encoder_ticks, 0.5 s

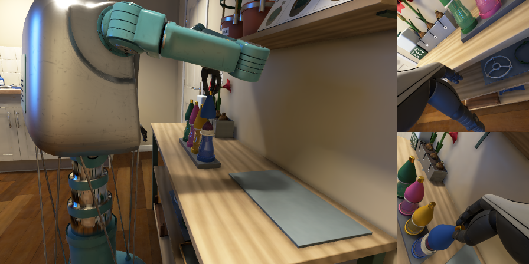R joints 81 37 -66 129 52 -102 74, 445 -117 312, 0 0 -100, 100 8 0, 11, tips 15 33 125, 21 58 125, 4 58 125. L joints -25 47 -12 128 6 -52 44, 311 302 17, 0 0 -100, -100 0 0, 96, tips 15 12 123, 21 -106 124, 4 -106 125. Torso joints 333. Base. Camera -186 -795 368, 63 74 -24, 77 -64 5
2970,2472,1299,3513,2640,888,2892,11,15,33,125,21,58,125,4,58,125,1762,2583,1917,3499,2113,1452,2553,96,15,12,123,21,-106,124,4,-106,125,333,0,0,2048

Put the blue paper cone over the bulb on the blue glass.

2930,2473,1250,3512,2573,911,2894,0,15,39,123,21,55,124,4,55,124,1762,2582,1916,3499,2113,1452,2553,96,15,12,123,21,-106,124,4,-106,125,333,0,0,2048
